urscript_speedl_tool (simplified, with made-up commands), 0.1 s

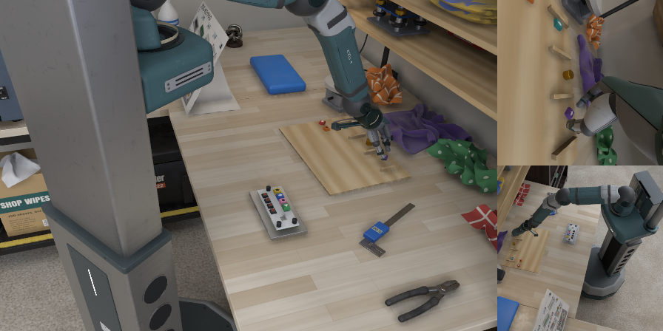R 416 728 1069, 38 90 -23, 53 -1 85, 18, tips 16 24 124, 16 70 125, 7 43 71. Base. Camera 761, 1 59 81, 100 -2 0

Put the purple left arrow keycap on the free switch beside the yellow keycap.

speedl(in_tool([-0.005, -0.003, 0.000, 0.25, 0.77, 0.80]), a=5)
rq_move(203)
set_thumb([-0.010, 0.008, 0.004])
set_index([0.000, 0.000, 0.000])
set_middle([0.000, 0.000, 0.000])
set_base([0.000, 0.000, 0.00])
